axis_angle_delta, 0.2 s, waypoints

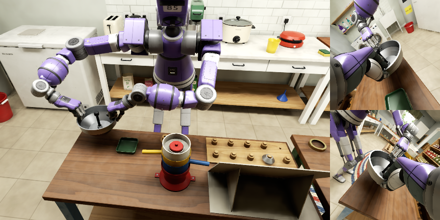R 368 -445 152, 0 18 -98, -2 98 18, 0, tips 15 38 124, 21 53 125, 4 54 125, -13 56 121. L 366 -259 152, 0 -17 -98, -1 98 -17, 0, tips 15 -39 124, 23 -54 125, 7 -52 125, -10 -43 55. Base. Camera 1124 70 827, -78 -8 -62, -10 99 0

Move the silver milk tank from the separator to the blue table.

right position: 0.0 0.0 -4.1; rotation: -0.72 -0.27 -0.64 0.3; gripper: 0.0; thumb: 0.2 2.1 -0.8; index: -0.1 -0.9 -0.4; middle: 0.1 -0.7 -0.3; ring: 0.0 -0.4 -0.2
left position: 0.0 0.0 -4.2; rotation: 0.02 -0.79 0.61 0.1; thumb: 0.3 -1.9 -0.8; index: -0.2 0.8 -0.3; middle: -0.1 0.9 -0.4; ring: 0.0 0.0 0.0
base: 0.0 0.0 0.0
